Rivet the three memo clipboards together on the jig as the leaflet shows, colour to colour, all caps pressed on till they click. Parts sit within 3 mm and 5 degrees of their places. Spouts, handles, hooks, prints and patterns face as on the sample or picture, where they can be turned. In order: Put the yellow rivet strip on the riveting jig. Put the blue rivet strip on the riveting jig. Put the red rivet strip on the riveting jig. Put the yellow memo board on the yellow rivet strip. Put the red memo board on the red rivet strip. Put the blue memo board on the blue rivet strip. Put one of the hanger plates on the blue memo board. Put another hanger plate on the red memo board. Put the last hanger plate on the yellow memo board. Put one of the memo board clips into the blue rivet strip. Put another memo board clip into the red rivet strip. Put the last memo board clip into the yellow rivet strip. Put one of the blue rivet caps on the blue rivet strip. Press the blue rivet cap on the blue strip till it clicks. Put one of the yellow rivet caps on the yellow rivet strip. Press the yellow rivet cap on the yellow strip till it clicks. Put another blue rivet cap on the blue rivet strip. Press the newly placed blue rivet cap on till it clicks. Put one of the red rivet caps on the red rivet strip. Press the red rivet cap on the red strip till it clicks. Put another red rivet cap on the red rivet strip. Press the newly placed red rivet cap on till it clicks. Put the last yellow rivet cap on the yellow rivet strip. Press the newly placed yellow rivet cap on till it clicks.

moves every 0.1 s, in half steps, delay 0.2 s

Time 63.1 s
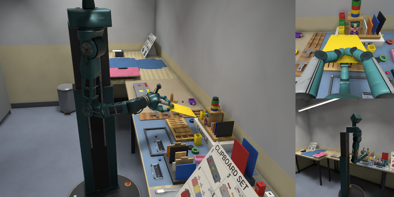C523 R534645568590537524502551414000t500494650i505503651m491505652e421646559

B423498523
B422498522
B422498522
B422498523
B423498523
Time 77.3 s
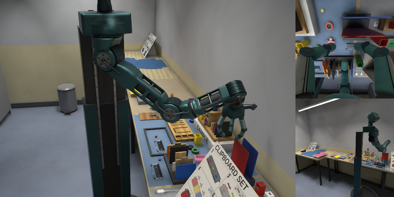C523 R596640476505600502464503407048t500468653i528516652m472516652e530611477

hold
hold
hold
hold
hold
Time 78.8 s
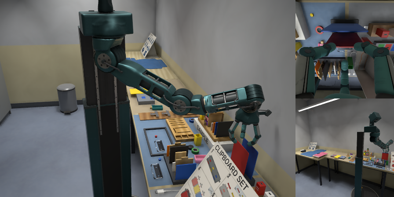C523 R604640467500600500465500406048t500468653i528516652m472516652e537599470

R500500500
R502504499t500505500i496498500m504498500
R504514501501502502500
R504526501t500505500i496498500m504498500
R504536501499502502500t500505500i496498500m504498500
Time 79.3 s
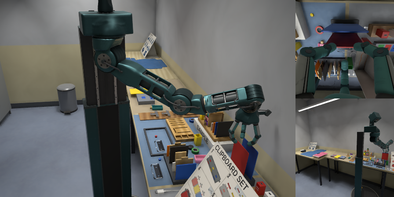C523 R605642468499600500466500406042t500472653i526515652m474515652e538598470

R502540501t500505500i496498500m504498500
R500540500t500505500i496498500m504498500
R500536500t500505500i496498500m504498500
R500526500t500505500i496498500m504498500
R500514500t500505500i496498500m504498500
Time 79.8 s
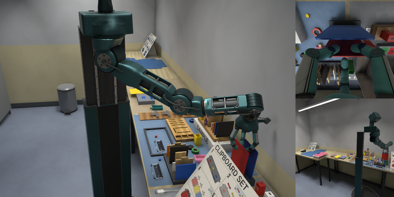C523 R605651468498600500465499406029t500479653i521512652m479512652e537599471

R500506500t500505500i496498500m504497500
Rt500505500i496498500m504497500
Rt500505500i496498500m504497500
Rt500505500i496498500m505497500
Rt500505500i496497500m505497500
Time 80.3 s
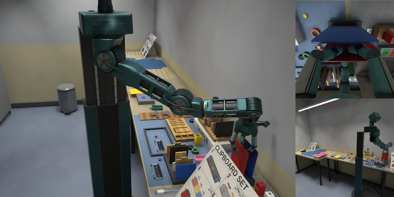C523 R605653468498600500465499406013t500488653i515508652m486508653e537599471

Rt500506500i496497500m505497500
Rt500506500i495497500m505497500
Rt500501499i495497500m500500499
Ri495497500
Ri495497500
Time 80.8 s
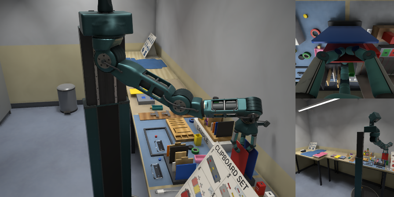C523 R605653468498600500465499406004t500492654i509505653m489506654e537599471

Rt500514493i486492490m517490490
Rt500526485i473485477m531482478
R498496501t500533476i465480463m539478464
R500490500m537478465
R500478500t500531477i466480465
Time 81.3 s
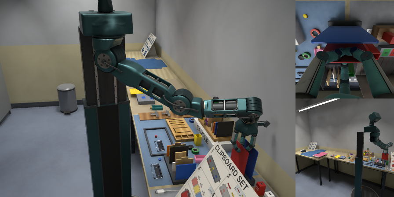C523 R605653468498600500465499406000t500495652i506503652m491505652e537599471

R498466501
R494452502502502499500
R486440504501504498500
R479434508502506493500
R472438512502508491500
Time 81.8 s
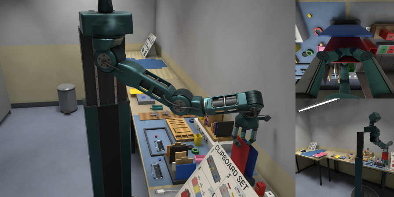C523 R604641468500600500463500407000t500495652i505503652m491505652e537600471

R474450511502506491500
R482466509502504493500
R489480505
R496492501502502499500
R500498500
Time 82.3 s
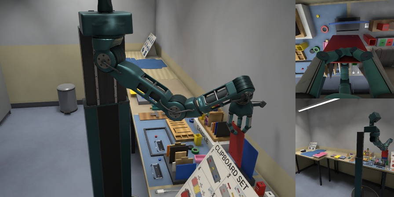C523 R599631471506600502459504409000t500495652i505503652m491505652e533606471

hold
hold
R498500499 B499500501
B496500502
B491500504
R501498502 B485500505
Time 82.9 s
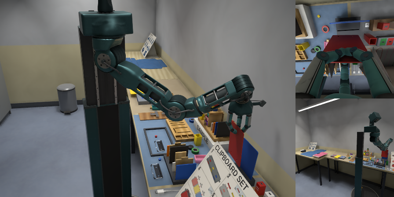C523 R599632471506600502459505409000t500495652i506503652m491505652e533606472

B479500507
B474500508
B470500510
B466500512
B461499514
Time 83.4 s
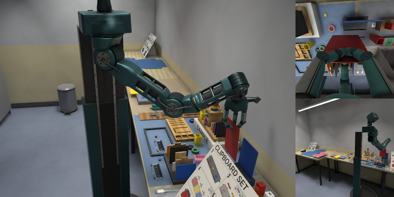C523 R596632483506600503461505408000t500495652i506503652m491505652e530606484

B456499515
B452499515
B448499515
B444499518
B440499519
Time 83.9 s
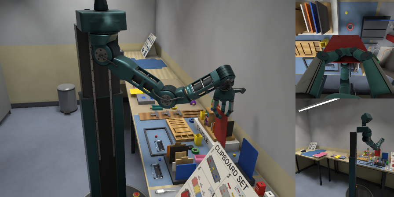C523 R590632511506600503466505406000t500495652i506503652m491505652e523606510

B438499520
B435499522
R498498502 B432498523
B429498524
B427498523
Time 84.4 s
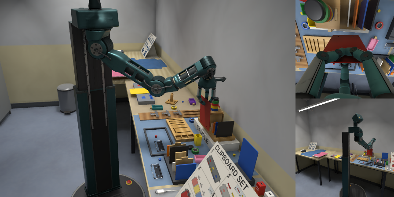C523 R578632551506600503473505404000t500495652i506503652m491505652e511606546

B425498523
B424498524
B423498525
B423498525
B422498525
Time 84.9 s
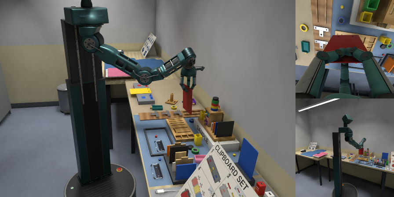C523 R559631598505600504482504402000t500495652i506503652m491505652e493606587

B422498525
B422498525
B423498525
B423498525
B425498524
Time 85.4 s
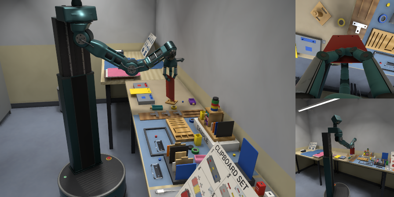C523 R536631644505600504491504400000t500495652i506503652m491505652e471606628

B427498523
B429498523
B431498522
B433499521
B436499520
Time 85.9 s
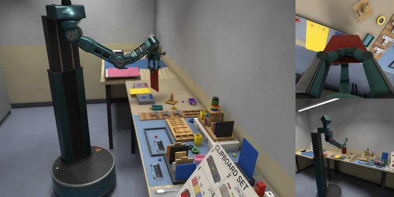C523 R509631687505600504500504400000t500495652i506503652m491505652e447606664

B440499520
B443499520
B447499517
B451499516
B455499514
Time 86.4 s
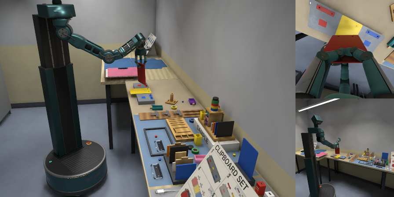C523 R484631720504600505507504400000t500495652i506503652m491505652e424606691

B460499513
B464499511
B469499510
B473500508
B479500506
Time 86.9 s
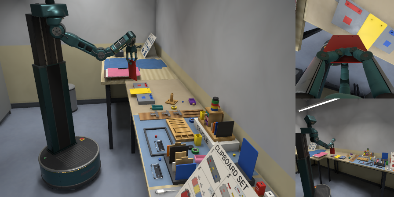C523 R466631741504600505512504401000t500495652i506503652m491505652e409606709

B484500504
B489500505
B494500503
hold
hold
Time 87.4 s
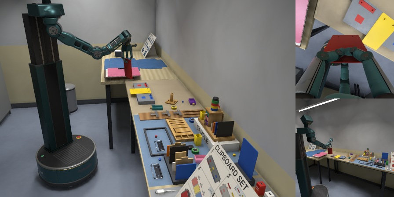C523 R458631749504600505514504401000t500495652i506503652m491505652e403606715

R503504499503500497500 B500500500
R503510497505502491500
R503520497509504484500
R504526495513504477500
R504530493519504472500
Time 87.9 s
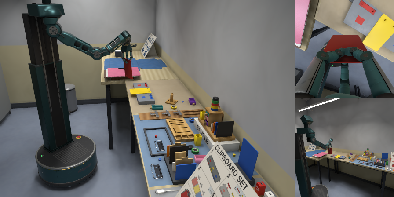C523 R459633749508599507513506401000t500495652i506503652m491505652e400610713

R505532491522504469500
R503534490522504469500
R501534490520506469500
R500534487520506469500
R500534487523506467500
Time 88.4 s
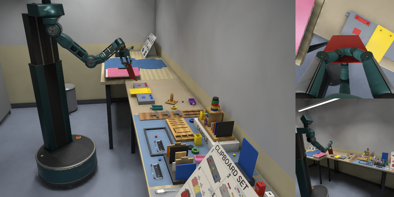C523 R461641747533591523513520403000t500495652i506503652m491505652e386627706

R498534487523508467500
R494534486520508469500
R492534485518508468500
R490536484519510466500
R486538485518514468500
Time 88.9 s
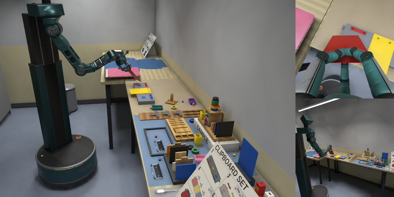C523 R461649744559572536515534407000t500495652i506503652m491505652e367639700

R482538484516514467500
R479536487515516467500
R479536487514520469500
R478536491511522470500
R476536490511524472500
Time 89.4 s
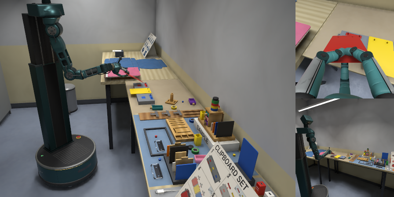C523 R458658741581546536514544411000t500495652i506503652m491505652e346645698

R476534490508524475500
R478530489507524479500
R485520493502518486500
R491514495500512492500
hold
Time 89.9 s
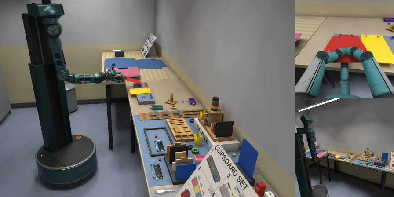C523 R452666738595525520506549413000t500495652i506503652m491505652e335647698

R498502499501502498500
hold
hold
R510502503501500498500
R519506506501500496500
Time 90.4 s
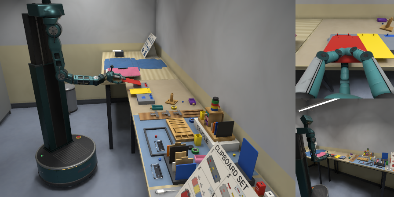C523 R451667737596523517504549413000t500495652i506503652m491505652e334647697

R534510513502500494500
R547516517502498494500
R552518521502498492500
R551518518504500493500
R539514514504500495500
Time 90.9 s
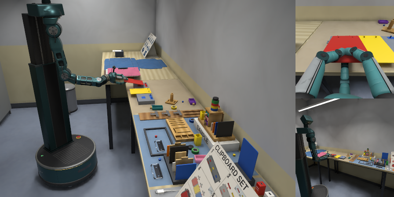C523 R459670740597519518506550413000t500495652i506503652m491505652e346645700

R527508508
R511508504
R504508501
R500508500
R498508499
